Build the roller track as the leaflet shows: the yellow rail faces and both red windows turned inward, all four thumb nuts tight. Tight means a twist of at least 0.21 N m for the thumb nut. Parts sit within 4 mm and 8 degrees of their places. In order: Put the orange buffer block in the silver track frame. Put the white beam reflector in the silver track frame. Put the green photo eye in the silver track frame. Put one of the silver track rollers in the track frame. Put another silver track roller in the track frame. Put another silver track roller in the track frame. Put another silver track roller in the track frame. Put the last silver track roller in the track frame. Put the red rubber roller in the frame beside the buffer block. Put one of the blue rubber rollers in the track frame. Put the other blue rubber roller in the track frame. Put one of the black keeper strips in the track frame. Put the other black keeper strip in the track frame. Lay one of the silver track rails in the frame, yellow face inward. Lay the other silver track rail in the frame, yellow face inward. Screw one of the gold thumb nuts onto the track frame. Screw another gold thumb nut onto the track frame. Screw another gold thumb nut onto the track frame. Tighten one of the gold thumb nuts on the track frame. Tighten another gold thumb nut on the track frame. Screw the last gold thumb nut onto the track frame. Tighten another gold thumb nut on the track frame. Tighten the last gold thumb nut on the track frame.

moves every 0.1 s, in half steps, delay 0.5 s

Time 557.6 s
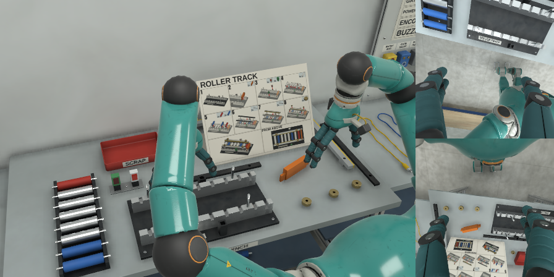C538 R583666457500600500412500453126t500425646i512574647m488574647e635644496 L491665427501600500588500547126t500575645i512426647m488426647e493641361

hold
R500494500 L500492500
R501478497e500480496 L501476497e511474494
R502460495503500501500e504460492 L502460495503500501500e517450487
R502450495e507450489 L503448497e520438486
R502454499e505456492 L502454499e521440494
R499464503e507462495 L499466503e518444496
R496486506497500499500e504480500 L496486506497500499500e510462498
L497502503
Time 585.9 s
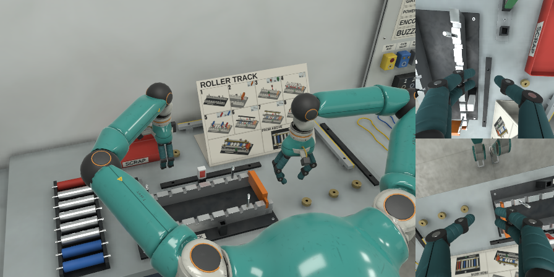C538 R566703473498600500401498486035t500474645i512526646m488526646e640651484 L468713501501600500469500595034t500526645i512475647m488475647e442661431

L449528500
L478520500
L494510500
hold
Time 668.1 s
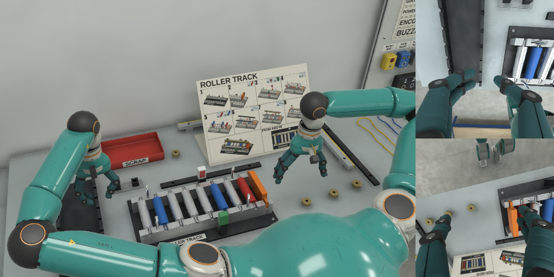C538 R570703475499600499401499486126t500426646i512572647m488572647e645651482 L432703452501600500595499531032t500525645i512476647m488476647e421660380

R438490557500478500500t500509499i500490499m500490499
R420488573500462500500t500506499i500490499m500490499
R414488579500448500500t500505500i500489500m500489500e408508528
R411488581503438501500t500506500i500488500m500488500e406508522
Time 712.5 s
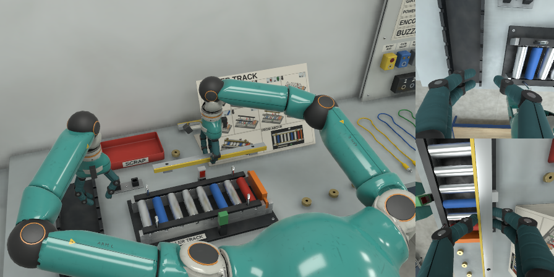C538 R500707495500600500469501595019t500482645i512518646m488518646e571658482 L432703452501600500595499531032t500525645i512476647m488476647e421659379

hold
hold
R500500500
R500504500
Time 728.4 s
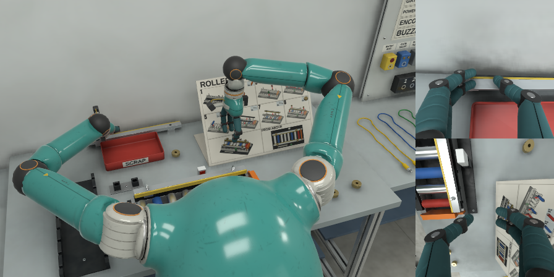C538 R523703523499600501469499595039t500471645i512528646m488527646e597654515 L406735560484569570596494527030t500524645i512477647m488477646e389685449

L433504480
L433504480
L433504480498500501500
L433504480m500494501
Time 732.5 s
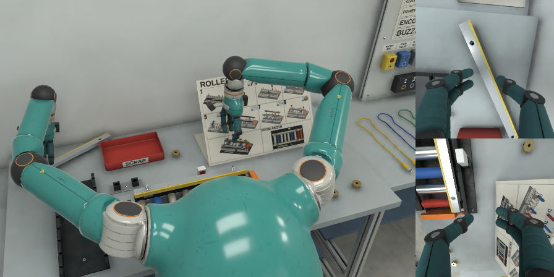C538 R523703523500600501469499595039t500471645i512528646m488527646e597654515 L370730524489599497454498589040t500529645i512472647m488472647e392680454

hold
hold
hold
L511502511
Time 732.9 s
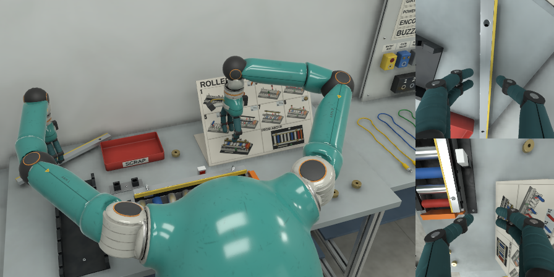C538 R523703523500600501469499595039t500471645i512528646m488527646e597654515 L372735527500600500431500572040t500529645i512472647m488472647e394683456

L524506525
L532508533
L532512535
L524518525
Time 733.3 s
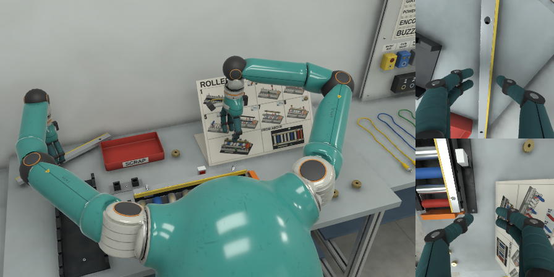C538 R523703523499600501469499595039t500471645i512528646m488527646e597654515 L372735527500600500431500572040t500529645i512472647m488472647e394683456

L514520514t500496500i500504500m500504500
L504516505t500488500i500512500m500512500
L501510502m500512500
Lt500493498i500506499m500506499
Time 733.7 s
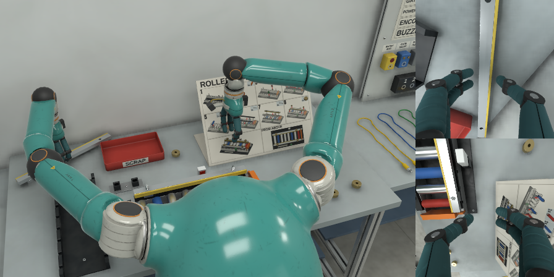C538 R523703523500600501469499595039t500471645i512528646m488527646e597654515 L378736534500600500431500572040t500529645i512472647m488472647e399683462

Lt500484493i500513495m500512495
Lt500476488i500518492m500518492
Lt500478489m500517493
L500496500t500476489i500519493m500518493
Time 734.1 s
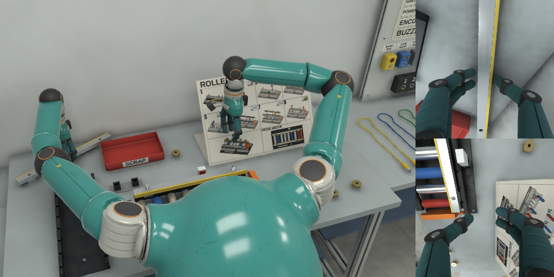C538 R523703523500600501469499595039t500471645i512528646m488527646e597654515 L380740535500600500431500572023t500520646i512480647m488480647e401685464

L500480500t500475488i500520492m500519492
L502460499500502500500
L509434496500506500500
L519418489500508500500
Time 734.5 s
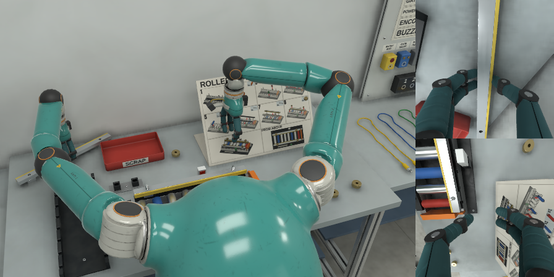C538 R523703523500600501469499595039t500471645i512528646m488527646e597654515 L380740535500600500431500572019t500518644i512482646m488482646e401685464

L540418476500512500500
L559436465500516500500
L574466457498516501500
L576494457497512499500
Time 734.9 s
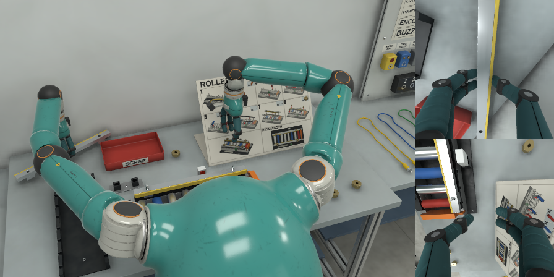C538 R523703523500600501469499595039t500471645i512528646m488527646e597654515 L380733535500600500432500574019t500518644i512482646m488482646e400681463

L557514470499508498500
L530522484499504498500
L512516493
hold
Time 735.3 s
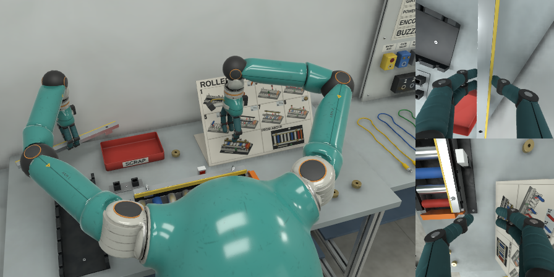C538 R523703523499600501469499595039t500471645i512528646m488527646e597654515 L392719529499600500440499580019t500518644i512482646m488482646e394677456

hold
hold
B497498500
B490493500
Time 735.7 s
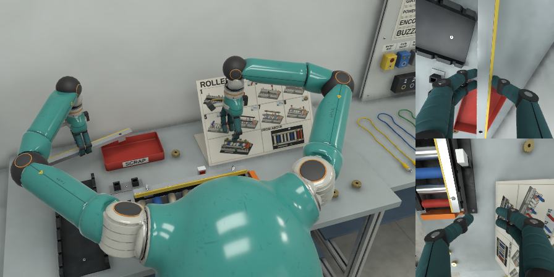C538 R523703523499600501469499595039t500471645i512528646m488527646e597654515 L400723524499600500443500582019t500518644i512482646m488482646e391680452

Lt500476489 B480486500
B469479500
B461473500
B456469500
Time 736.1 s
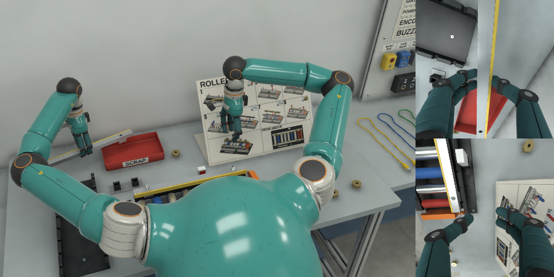C538 R523703523500600501469499595039t500471645i512528646m488527646e597654515 L400723524500600500443500582019t500518644i512482646m488482646e391680451

B453467501
B453467501
B457470500
B463474500
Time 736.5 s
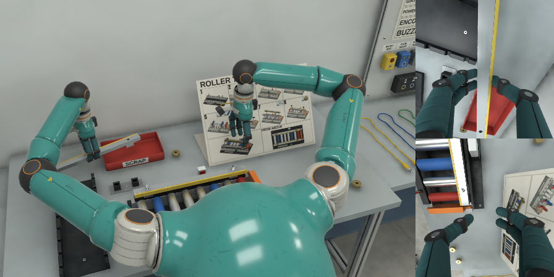C538 R532703516500600500469500595039t500471645i512528646m488527646e604654509 L409723517500600500443500582019t500518644i512482646m488482646e398680446

B470479500
B480486500
B491494500
hold
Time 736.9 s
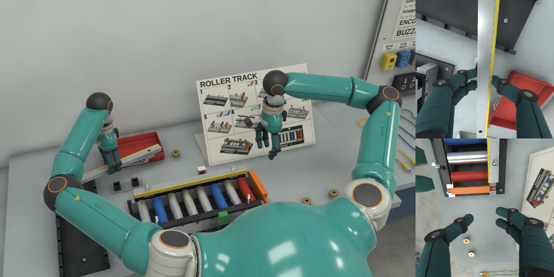C538 R554703499499600501469499595039t500471645i512528646m488527646e628654491 L432722500500600500443500582019t500518644i512482646m488482646e422680428

hold
hold
hold
hold
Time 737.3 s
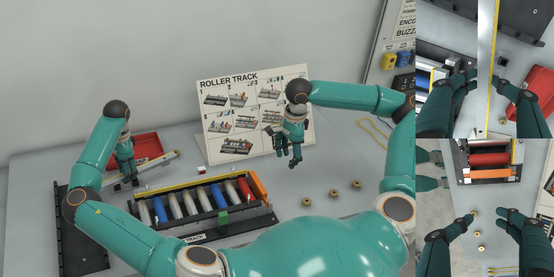C538 R564703491499600501469499595039t500471645i512528646m488527646e638654484 L441722493500600500443500582019t500518644i512482646m488482646e431680421

hold
hold
L507476495
L519452489500502500500e499470496
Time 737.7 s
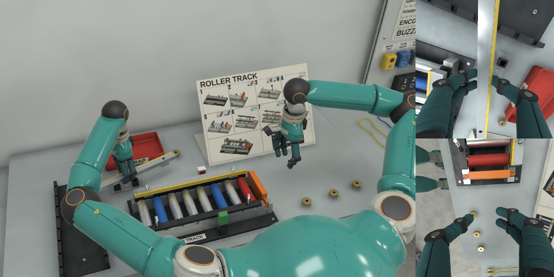C538 R563703492500600501469499595039t500471645i512528646m488527646e637654485 L440723493500600500443500582019t500518644i512482646m488482646e431680421

L548440474500508500500e494452485
L577444456500514500500e492450478
L597456444500516500500e492466479
L603474440500516500500e494474483
